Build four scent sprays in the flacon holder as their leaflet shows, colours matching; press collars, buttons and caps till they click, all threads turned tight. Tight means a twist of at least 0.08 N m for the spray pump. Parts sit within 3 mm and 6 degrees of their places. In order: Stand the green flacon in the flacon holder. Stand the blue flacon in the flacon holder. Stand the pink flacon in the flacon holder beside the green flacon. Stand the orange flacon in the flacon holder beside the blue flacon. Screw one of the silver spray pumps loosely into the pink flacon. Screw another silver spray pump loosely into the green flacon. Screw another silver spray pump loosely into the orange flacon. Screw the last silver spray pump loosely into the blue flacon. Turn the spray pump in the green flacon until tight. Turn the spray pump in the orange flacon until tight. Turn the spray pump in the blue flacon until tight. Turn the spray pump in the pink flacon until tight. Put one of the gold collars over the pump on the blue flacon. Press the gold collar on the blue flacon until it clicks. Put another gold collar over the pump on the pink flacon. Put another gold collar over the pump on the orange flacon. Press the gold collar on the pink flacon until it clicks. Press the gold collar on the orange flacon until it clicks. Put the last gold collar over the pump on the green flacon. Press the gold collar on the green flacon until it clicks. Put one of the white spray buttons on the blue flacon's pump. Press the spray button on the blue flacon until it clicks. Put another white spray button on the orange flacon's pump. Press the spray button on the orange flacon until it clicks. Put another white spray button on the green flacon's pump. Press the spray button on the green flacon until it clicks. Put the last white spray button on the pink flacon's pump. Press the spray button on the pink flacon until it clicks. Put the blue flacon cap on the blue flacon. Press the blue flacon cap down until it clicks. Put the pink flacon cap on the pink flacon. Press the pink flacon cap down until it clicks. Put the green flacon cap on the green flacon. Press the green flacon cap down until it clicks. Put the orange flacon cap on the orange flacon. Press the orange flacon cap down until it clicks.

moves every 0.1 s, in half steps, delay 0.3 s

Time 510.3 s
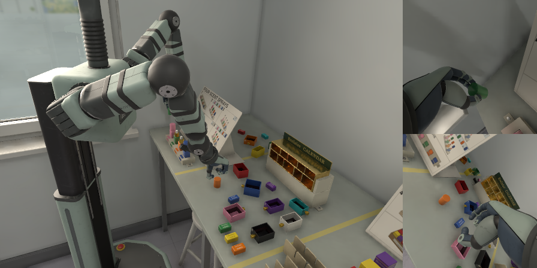C527 R517645448500600500577501564012t514522591i514557591m506537563r492534556e483540394 L460639592500600500551500414022t512477604i520441605m505443605r492466549e469524559

L526500392500444500500
L527502398498448500500
L520514425498462498500
L512524455498478498500
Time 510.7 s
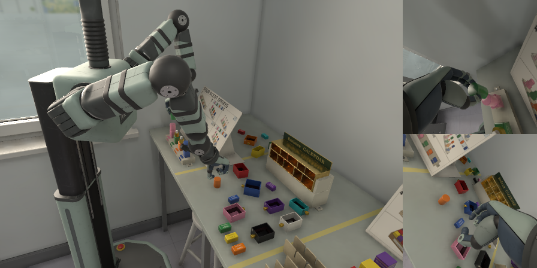C527 R517645448500600500577501564012t514522591i514557591m506537563r492534556e483540394 L467638570500600501582501443022t512477604i520441605m505443605r492465547e477525550

L503518482500490500500
L500506494
hold
L498498498498500498500
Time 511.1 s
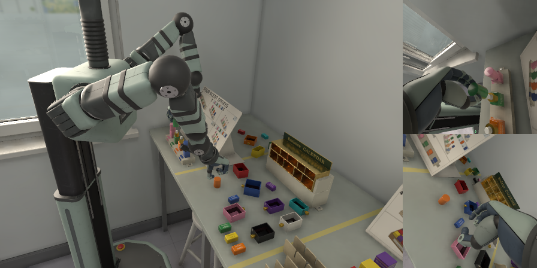C527 R517645448500600500577501564012t514522591i514557591m506537563r492534556e483540394 L471640557500600500593500463022t512477604i520441605m505443605r492465547e480527549

hold
hold
hold
L498510500
